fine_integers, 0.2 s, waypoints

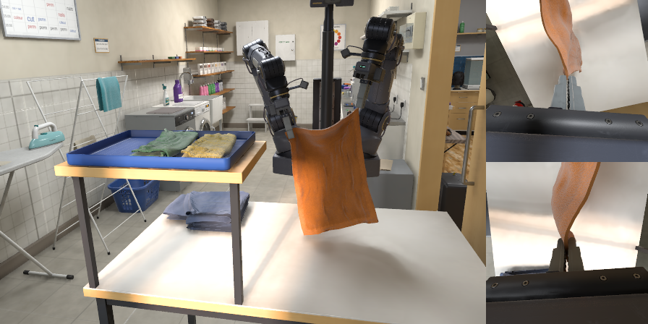R 546 -109 1158, 11 28 -95, 98 11 14, 3. L 554 107 1259, 10 -21 -97, -88 43 -18, 2. Base. Camera 1803 14 1415, -94 -22 -27, -21 98 -3
54586,-10901,115805,-19774,-22589,-4335,304,55450,10676,125927,16226,-26371,3593,236,0,0,0

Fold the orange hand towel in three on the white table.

55809,-11093,117055,-20718,-22811,-3887,394,56404,11207,125446,17241,-25375,4315,353,-3,0,0
